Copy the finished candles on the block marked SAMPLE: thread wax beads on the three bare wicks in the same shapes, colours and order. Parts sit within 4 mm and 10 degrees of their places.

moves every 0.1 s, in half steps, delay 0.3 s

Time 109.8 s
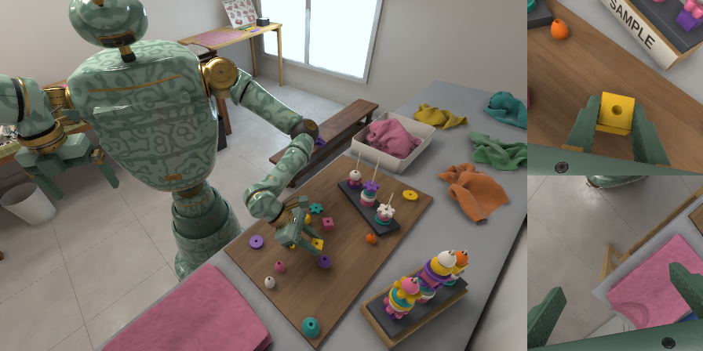C543 R397596349499600501598500521110e325544358 L531659348570568478471499404031e529614424

L589456551500466500500
L589462551502466499500
L591464552502466499500
L585468549500466500500
L577470545500470500500
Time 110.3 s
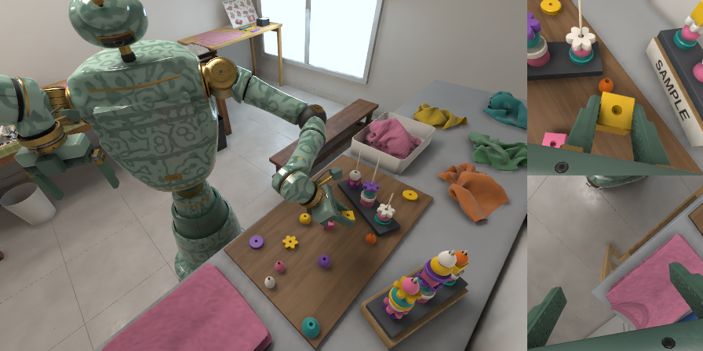C543 R397596349499600501598500521110e325544358 L555647361573568502503500400031e535606430

L558476535500478500500
L539482522500484500500
L520492512
hold
hold
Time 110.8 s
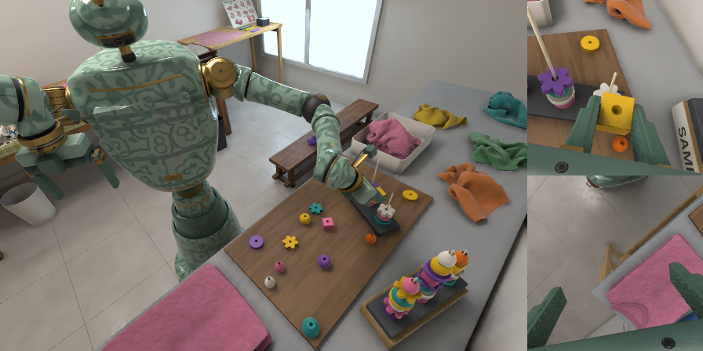C543 R397596349499600501598500521110e325544358 L575639372570568521529500404031e537601433

L498498501
L501498502
L515498506
L533500511
L543500514
L540500513
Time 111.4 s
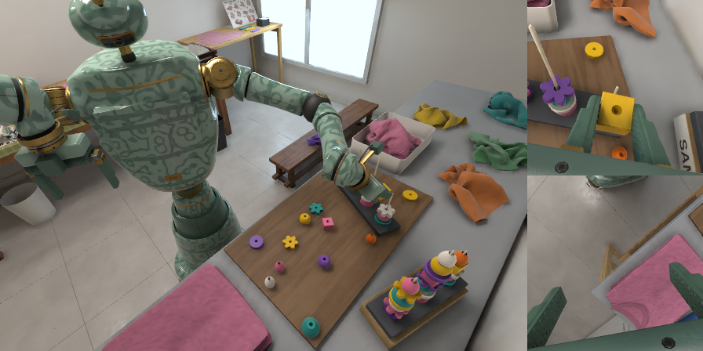C543 R397596349499600501598500521110e325544358 L577639373569568523531500405031e537601433

L529502510
L515506506
L505510503
L501514502
L500522500
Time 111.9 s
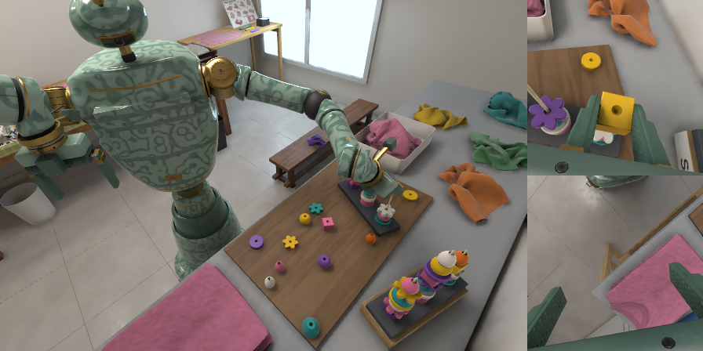C543 R397596349499600501598500521110e325544358 L586639375569568523531500405031e538600435

L500530500
L497536500
L497540500
L497550500
L498554501
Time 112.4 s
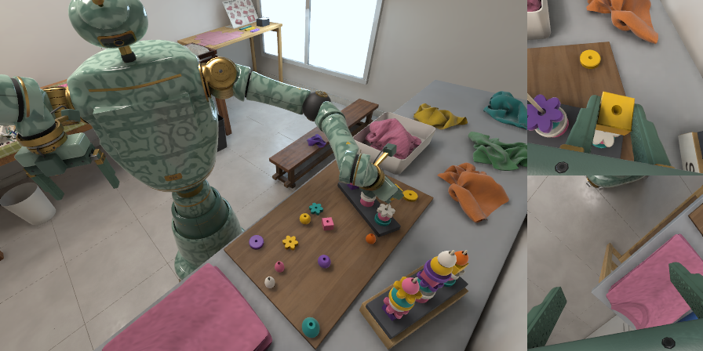C543 R397596349499600501598500521110e325544358 L587646376570568523531500405031e537602434

L498548501
L498536501
L498518501
L498508501
hold
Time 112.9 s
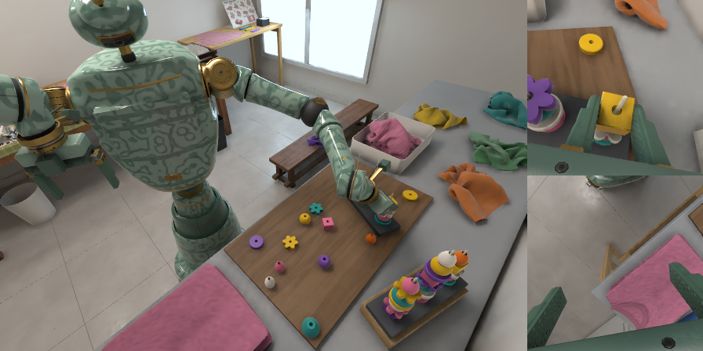C543 R397596349499600501598500521110e325544358 L586659376570568523531500405031e535606433

hold
L500500500500500500500
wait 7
L500500500500500500513
hold
hold
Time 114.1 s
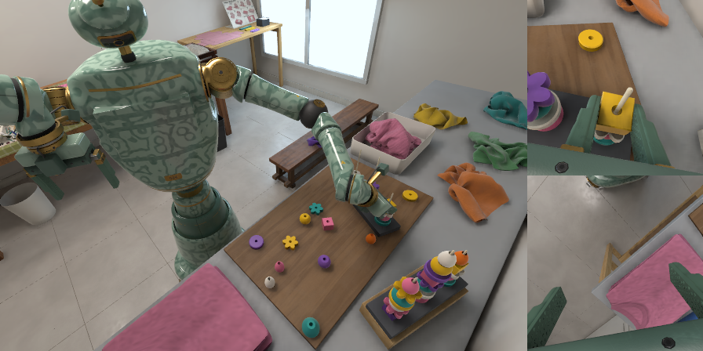C543 R397596349499600501598500521110e325544358 L586660376570568523531500405031e535607433

hold
hold
L485486497
L463468490
L450474477500502500500
L449498464
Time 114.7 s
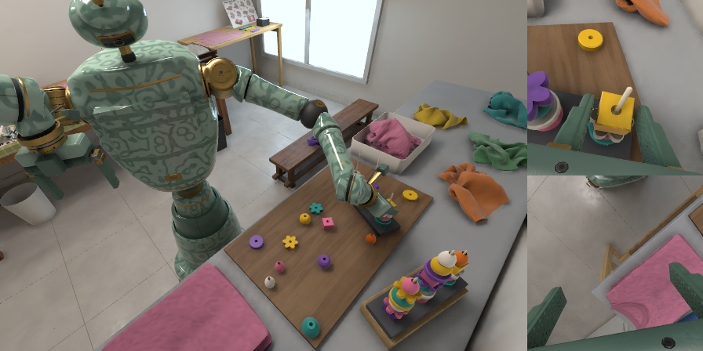C543 R397596349499600501598500521110e325544358 L586660376570568523531500405044e535607433

L453528450501502502500
L461548444501504502500
L470552452500504500500
L482540466
L492524481
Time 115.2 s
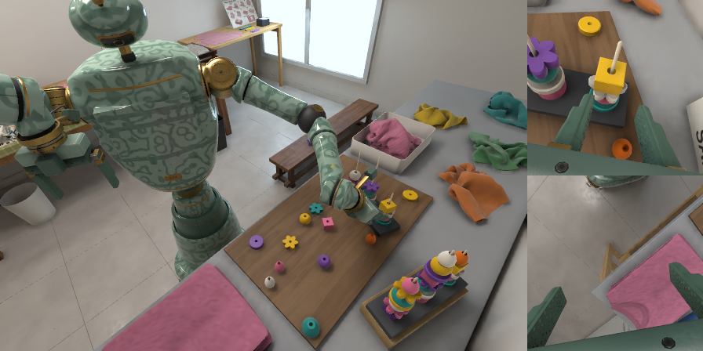C543 R397596349499600501598500521110e325544358 L574660366570568522529501404044e530612424

L496508493
hold
hold
L501500502
L504512502
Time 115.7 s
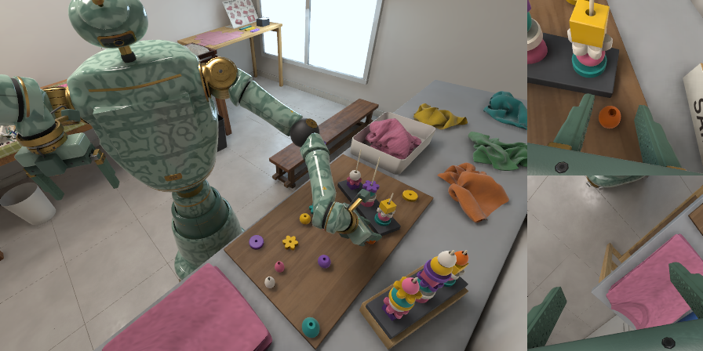C543 R397596349499600501598500521110e325544358 L570668360570568521528500404044e526615419

L508524504
L511538504
L512544505
L505540503
L501530502
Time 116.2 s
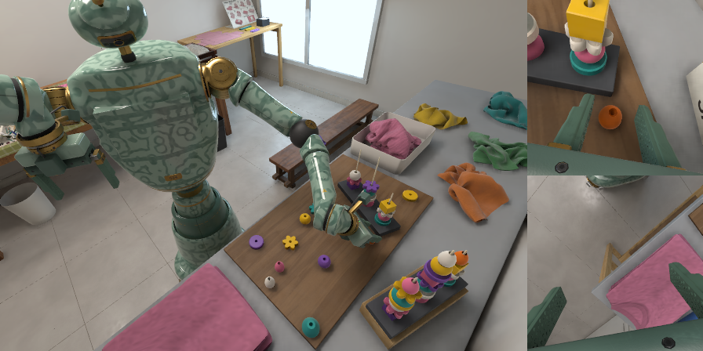C543 R397596349499600501598500521110e325544358 L572672360570568521528501404044e525616418

L500518500
L498510501
hold
hold
hold
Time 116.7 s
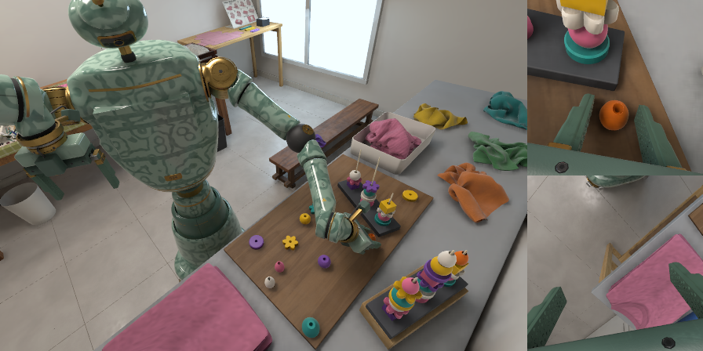C543 R397596349499600501598500521110e325544358 L573680361570568521528500404044e523618417

L500500500500500500473
hold
L500498500
hold
hold
hold
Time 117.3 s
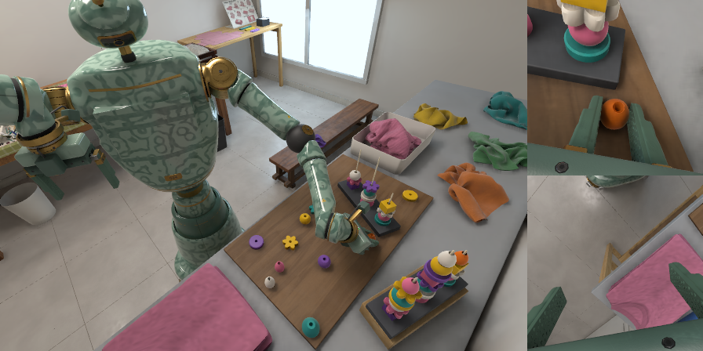C543 R397596349499600501598500521110e325544358 L573680361570568521528500404027e523618417

L501466504
L502432509
L507410520500498500500
L509408532
L511404535500496500500e536458540
L511404535
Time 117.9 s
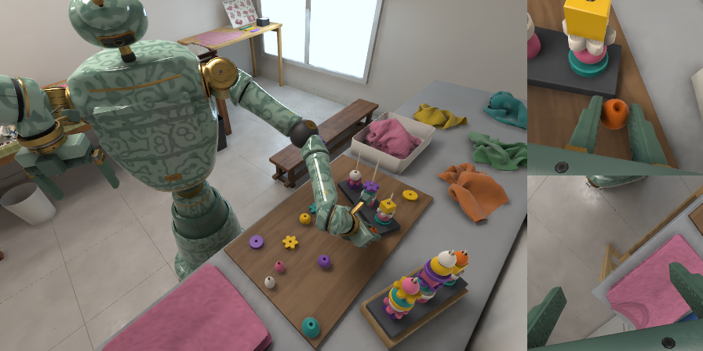C543 R397596349499600501598500521110e325544358 L573669362570568520528500404027e527614421

L509408532
L506418529503496500500
L505438522
L504456515500498500500
L504478507
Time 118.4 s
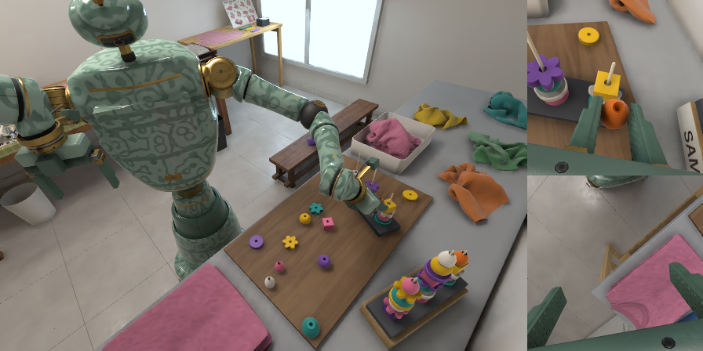C543 R397596349499600501598500521110e325543358 L575645371570568522530500404027e535604431

hold
L500498500
hold
hold
hold
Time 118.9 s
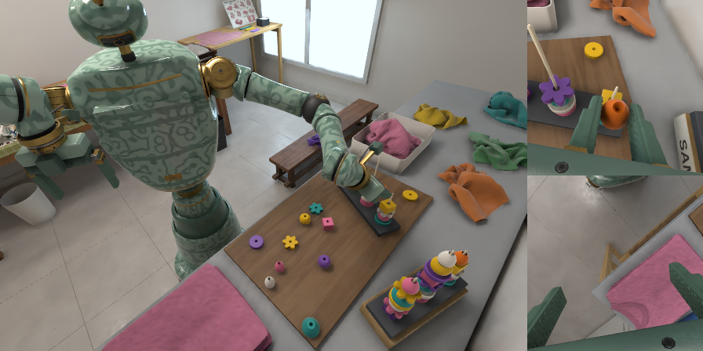C543 R397596349499600501598500521110e325543358 L576639372570568523531500405027e537602433

L516500507
L532500513
L541502515
L541502515
L530504511
L515506506
L505510503
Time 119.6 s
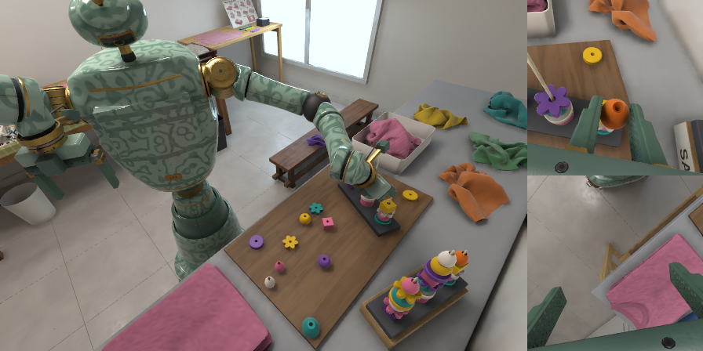C543 R397596349499600501598500521110e325543358 L583639375570568523531500405027e537601435

L500514503
L498522501
L500530500
L500536500
L498538501
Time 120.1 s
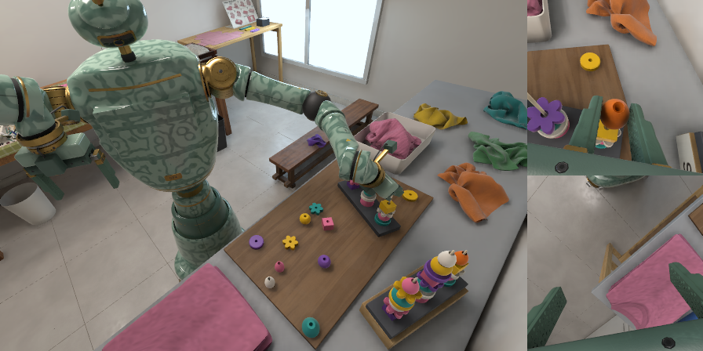C543 R397596349499600501598500521110e325543358 L586642376570568522531500405027e537601435

L497534503
L497528503
L497520503
L497512503
hold
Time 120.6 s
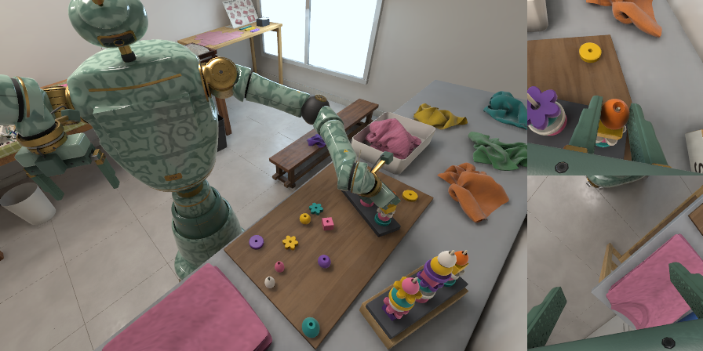C543 R397596349499600501598500521110e325543358 L586652376570568522530500405027e536604434

hold
hold
L498498501500500500500
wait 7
L498498501500500500513
hold
hold
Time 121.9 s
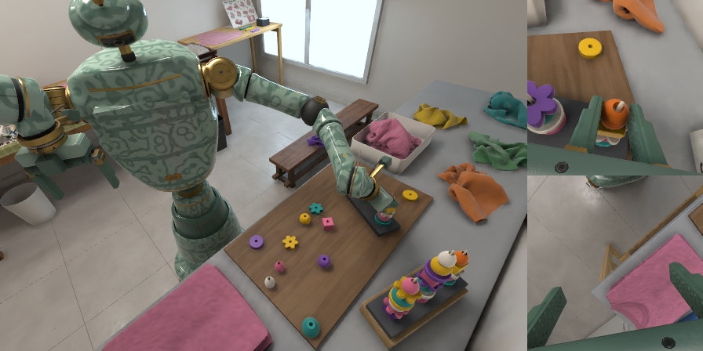C543 R397596349499600501598500521110e325543358 L586654376570568522530500405027e536605434

hold
L496494498
L475476492
L463454490498504501500
L480440498501512504500
L509434511501522507522
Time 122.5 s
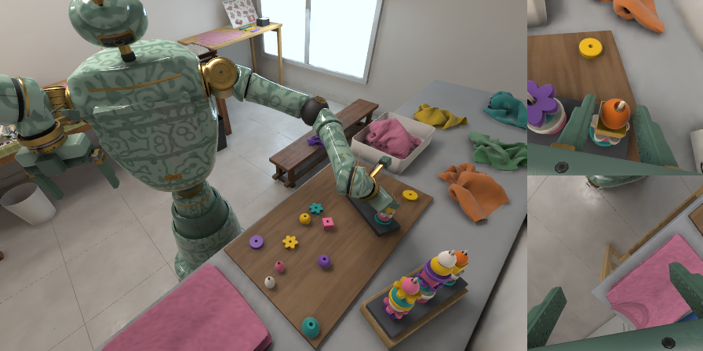C543 R397596349499600501598500521110e325543358 L585653376570568523530500405040e536605434

L540434526501530510500
L559442539502534512500
L570456549502536512500
L573474553502536512500
L576500556502536512500
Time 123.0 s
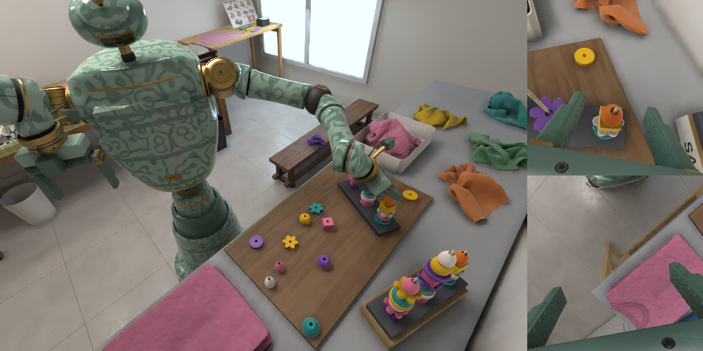C543 R397596349499600501598500521110e325543358 L587637378569572510512502401062e541592446

L574528558500536513500
L564554551499534511500
L554572546501534510500
L543584539501534510500
L537592534501534510500
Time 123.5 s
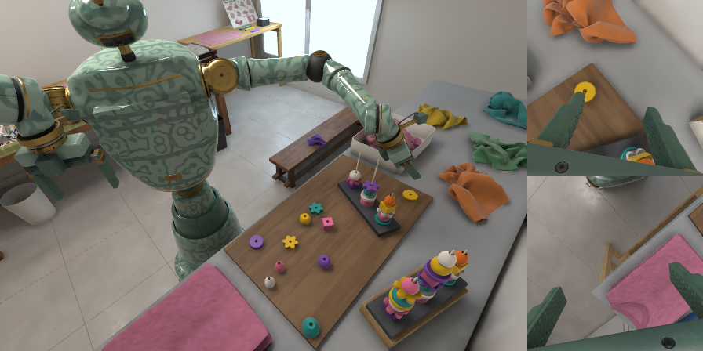C543 R397596349500600501598500521110e325543358 L606637392560579490479503402062e542576461

L529594528501530510500
L522588523499526508500
L513568515500520506500
L506548510501514504500
L502524506501508502500
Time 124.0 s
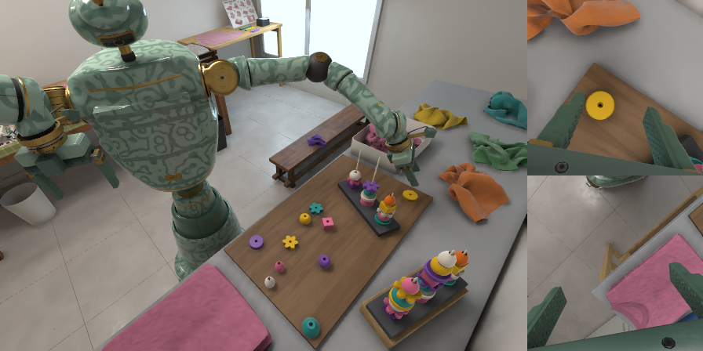C543 R397596349499600501598500521110e325543358 L617660401547584474452500413062e542584458

hold
hold
L500504500
L506522498
L509540495
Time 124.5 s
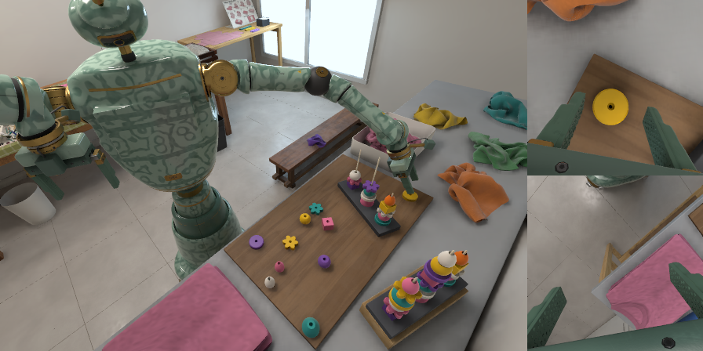C543 R397596349499600501598500521110e325543358 L618669403543585470444499417062e541590456

L506550495
L505548496
L502532499
L498518501
hold
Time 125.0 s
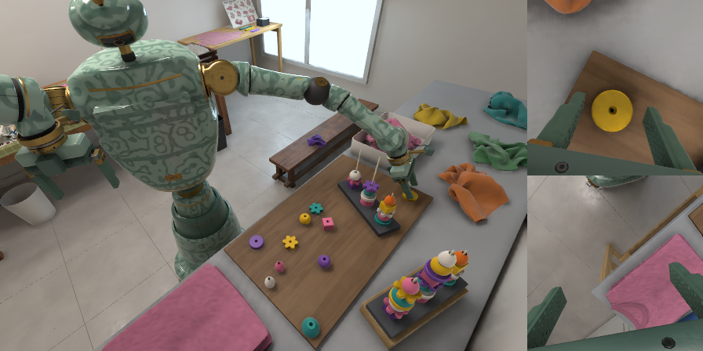C543 R397596349499600501598500521110e325543358 L620677402542586470444499417062e539600450

L500502500
hold
L500500500498500501472
hold
L500500500500500500500
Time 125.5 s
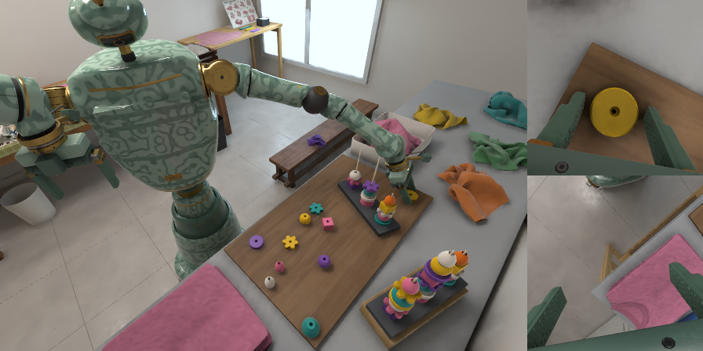C543 R397596349499600501598500521110e325543358 L620681402543585470444499417063e538603448

hold
hold
hold
L498464501500498500500
L494428502500494500500
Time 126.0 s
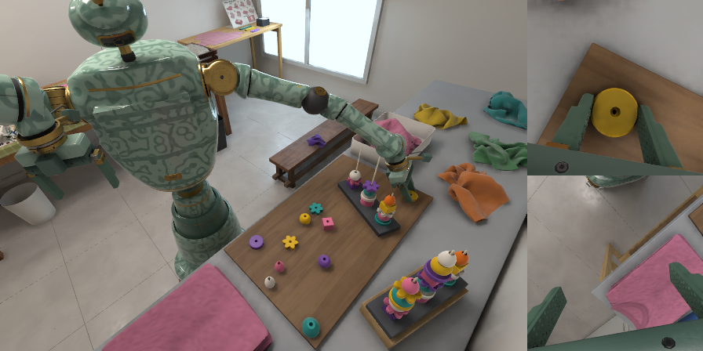C543 R397596349499600501598500521110e325543358 L620681402543585470444499417046e538603448

L481404508500492500500
L468402511500492500500
L456404516501490502500
L449408517500490503500e492392546
L443414519500490503500e483400543
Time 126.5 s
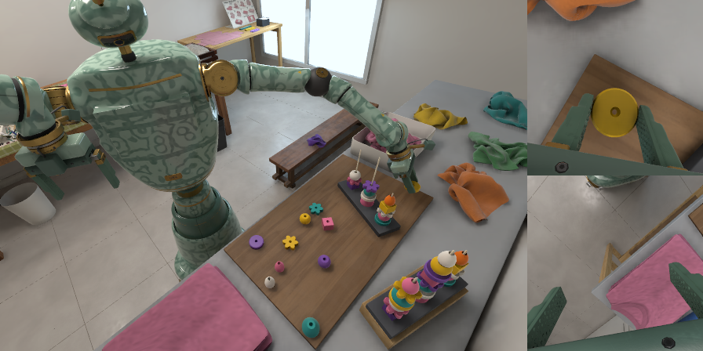C543 R397596349499600501598500521110e325543358 L617664403545585472448499414046e542584459

L438416523501490502500
L431420524501490502500
L427424525501490502500
L420434526500490503500
L415444527500490503500
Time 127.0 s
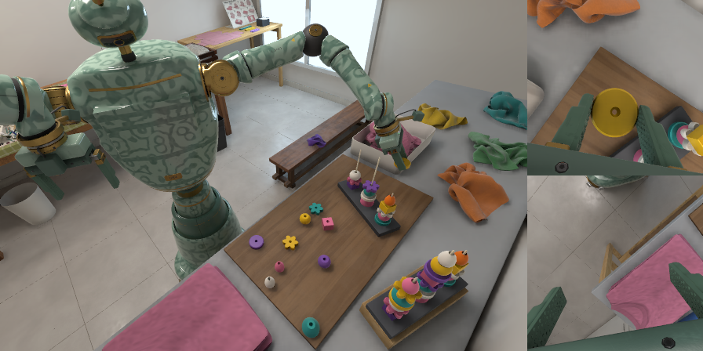C543 R397596349499600501598501521110e325543358 L602641408547585477456499410046e537557469

L411454528500492500500
L407466526500492500500e455444527
L406484524501492502500e462462526
L414498522501492502500
L434510518501494502500
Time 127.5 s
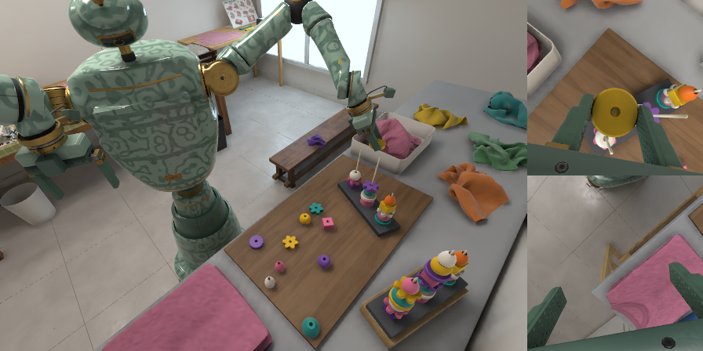C543 R397596349499600501598500521110e325543358 L579627414549585480464499407046e525537477

L458514512500496503500
L480510507
L494504502500498500500
hold
hold
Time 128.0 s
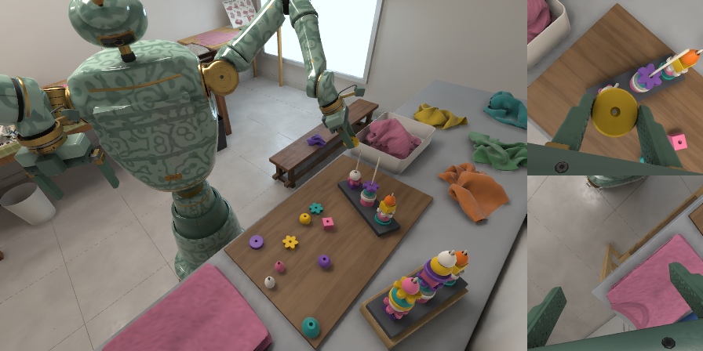C543 R397596349499600501598500521110e325543358 L564628418549586483469499405046e521534480

L513500497
L529502491
L537504488
L534502487
L526504491
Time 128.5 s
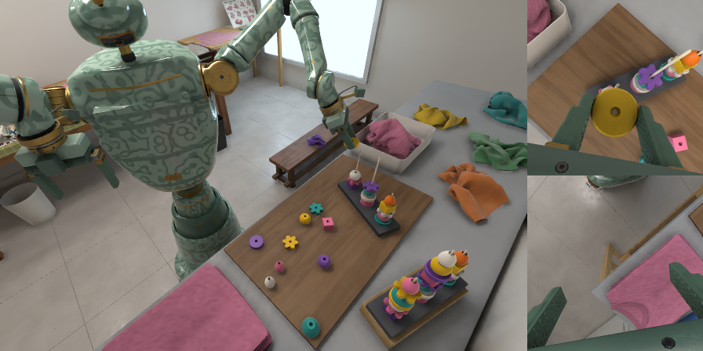C543 R397596349499600501598500521110e325543358 L567629417549586484469499405046e522534479

L515506496
L504510499
L500514500
L500522500
L500530500
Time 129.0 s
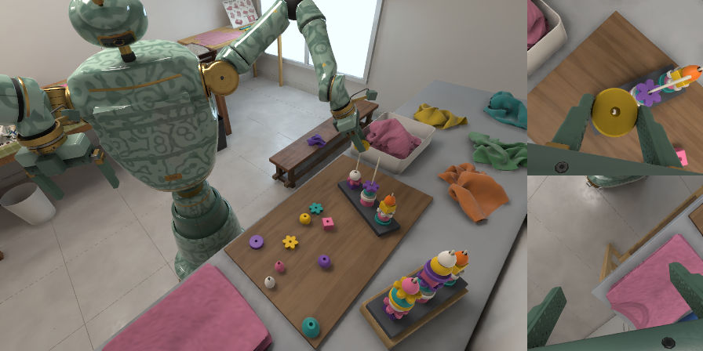C543 R397596349499600501598500521110e325543358 L573631415549586484469499405046e525537477

L500544500
L498556501e526546499
L498572501
L497582500
L497570500
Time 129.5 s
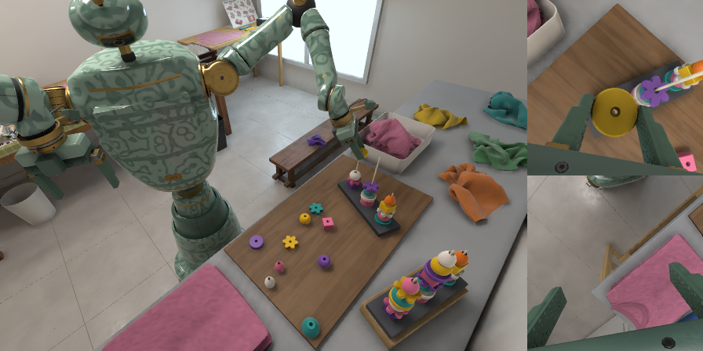C543 R397596349499600501598500521110e325543358 L573641415549586484469499405046e530544476

L497550500
L498528501
L498514501
hold
hold
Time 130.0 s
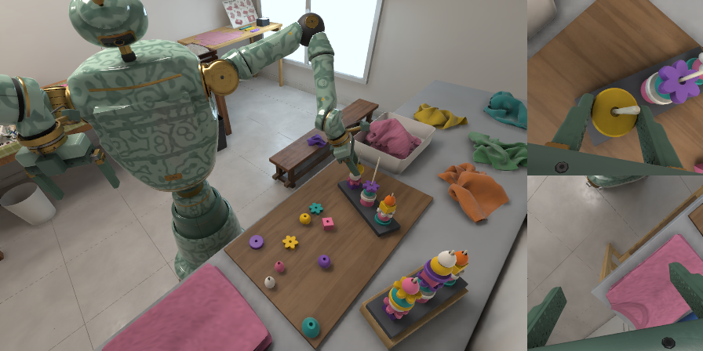C543 R397596349499600501598500521110e325543358 L572657415549586484469499405046e536556473

L497500500500500500513
hold
hold
hold
L498494501
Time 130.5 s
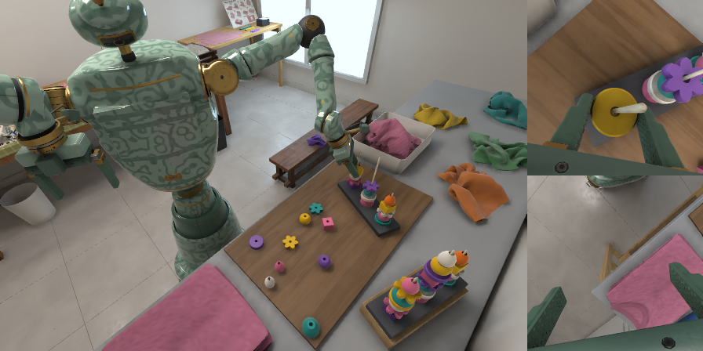C543 R397596349499600501598500521110e325543358 L572658415549586484469499405059e536557472

L487474506
L472458507
L460464489499494496500
L455484465498488491488
L450508440498482488500
L447522427498480486500
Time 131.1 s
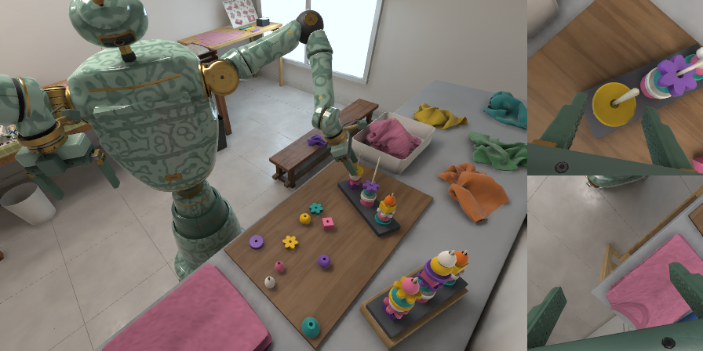C543 R397596349499600501598500521110e325543358 L568652416550585484470500405059e534552474

L445528421500478484500
L447530422500478484500
L448534419497478484500
L448536419497478484500e485644408
L449534423498480486500e470626405
